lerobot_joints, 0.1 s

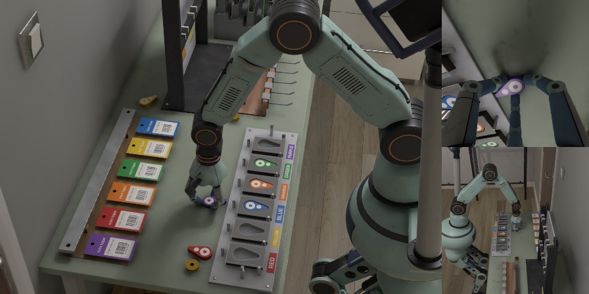R joints -4 30 115 -2 25 53, 417 34 816, 0 0 -100, 67 -74 0, 33, tips 0 -25 147, 21 12 147, -22 12 147. Torso joints 255. Base. Camera 163 1198 2121, 14 -72 -68, -98 -18 0
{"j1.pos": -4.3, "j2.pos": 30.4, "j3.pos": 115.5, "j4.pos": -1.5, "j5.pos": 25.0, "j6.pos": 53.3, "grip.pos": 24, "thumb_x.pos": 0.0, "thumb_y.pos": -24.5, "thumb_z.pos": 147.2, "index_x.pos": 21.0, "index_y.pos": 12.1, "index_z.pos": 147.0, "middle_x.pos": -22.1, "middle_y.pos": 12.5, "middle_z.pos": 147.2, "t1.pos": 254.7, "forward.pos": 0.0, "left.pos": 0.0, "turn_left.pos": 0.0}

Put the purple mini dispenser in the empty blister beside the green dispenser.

{"j1.pos": -4.3, "j2.pos": 30.4, "j3.pos": 115.5, "j4.pos": -1.5, "j5.pos": 25.1, "j6.pos": 53.4, "grip.pos": 12, "thumb_x.pos": 0.0, "thumb_y.pos": -22.5, "thumb_z.pos": 145.7, "index_x.pos": 17.6, "index_y.pos": 9.9, "index_z.pos": 146.4, "middle_x.pos": -18.6, "middle_y.pos": 11.0, "middle_z.pos": 145.7, "t1.pos": 254.7, "forward.pos": 0.0, "left.pos": 0.0, "turn_left.pos": 0.0}
